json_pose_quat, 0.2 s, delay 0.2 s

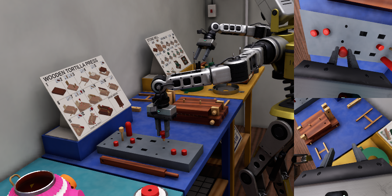R 520 63 236, 0 65 -76, 100 0 0, 56. L 142 716 96, 0 1 -100, 95 30 0, 26. Base. Camera -726 1443 643, 75 -57 -33, -63 -77 -9
{"right": {"position": [0.520, 0.063, 0.236], "rotation": [0.244, -0.664, -0.664, -0.244], "gripper": 0.056}, "left": {"position": [0.142, 0.716, 0.096], "rotation": [0.001, -0.592, -0.806, -0.003], "gripper": 0.026}, "base": [0.000, 0.000, 0.000]}

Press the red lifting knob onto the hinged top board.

{"right": {"position": [0.520, 0.062, 0.236]}, "left": {"position": [0.192, 0.641, 0.143], "rotation": [0.000, -0.792, -0.611, -0.001], "gripper": 0.016}}
